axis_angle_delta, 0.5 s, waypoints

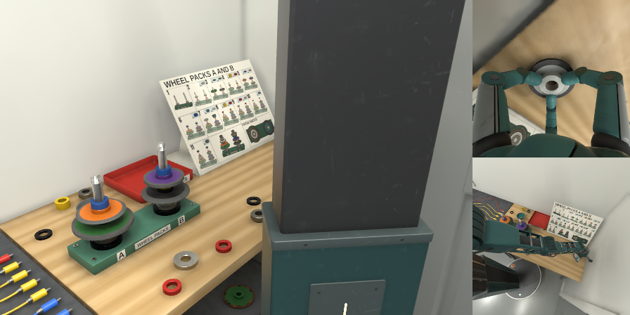R 603 -105 7, 0 0 -100, -95 31 0, 34, tips 0 -25 135, 23 13 136, -22 13 136. Base. Camera -628 198 541, 91 -6 -41, -7 -100 -1

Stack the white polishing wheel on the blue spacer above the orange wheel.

position: -8.9 14.1 7.4; rotation: -0.05 0.02 1.00 4.4; gripper: 1.9; thumb: 0.0 1.0 -0.6; index: -1.7 -0.9 -1.1; middle: 1.7 -0.9 -1.1
base: 0.0 0.0 0.0
